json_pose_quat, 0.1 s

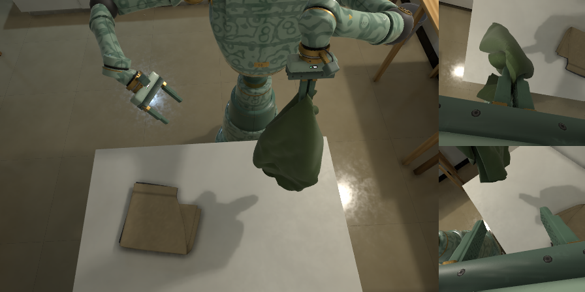R 426 -324 448, 33 69 -65, 90 -44 0, 81. L 505 62 590, 35 0 -94, 1 -100 0, 5. Base. Camera 965 -146 1246, -45 -3 -89, 2 100 -4
{"right": {"position": [0.426, -0.324, 0.448], "rotation": [0.223, -0.769, -0.483, -0.356], "gripper": 0.081}, "left": {"position": [0.505, 0.062, 0.590], "rotation": [0.000, -0.984, -0.003, -0.178], "gripper": 0.005}, "base": [0.000, 0.000, 0.000]}

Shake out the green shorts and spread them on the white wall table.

{"right": {"position": [0.426, -0.322, 0.451], "rotation": [0.227, -0.763, -0.487, -0.359]}, "left": {"position": [0.506, 0.064, 0.596], "rotation": [0.000, -0.984, -0.003, -0.179], "gripper": 0.000}}
